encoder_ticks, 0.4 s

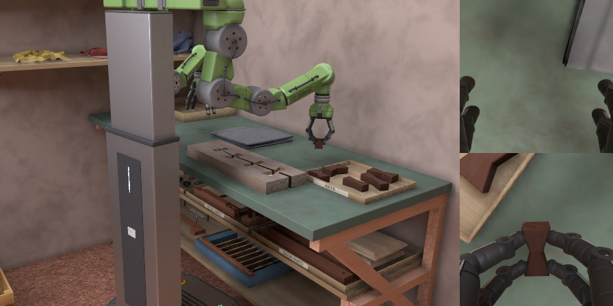R joints 15 -12 74 47 125 141 -11, 500 -309 922, 1 -1 -100, -52 85 -1, 19, tips 18 -17 146, 18 18 146, -18 18 146, -18 -18 146. L joints 20 -21 86 47 59 -147 129, 460 336 948, 0 0 -100, 0 -100 0, 126, tips 18 74 147, 18 -74 147, -18 -74 147, -18 74 147. Torso joints 727. Base. Camera -1056 -1336 1425, 69 67 -29, 70 -71 1
2217,1914,2895,2588,3470,3654,1921,19,18,-17,146,18,18,146,-18,18,146,-18,-18,146,2277,1806,3028,2588,2724,374,3519,126,18,74,147,18,-74,147,-18,-74,147,-18,74,147,727,0,0,2048

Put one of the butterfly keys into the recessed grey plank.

2078,1738,2941,2753,3402,3743,2137,4,18,-9,143,18,4,141,-18,5,141,-18,-4,141,2277,1806,3028,2588,2724,375,3519,126,18,74,147,18,-74,147,-18,-74,147,-18,74,147,727,0,0,2048
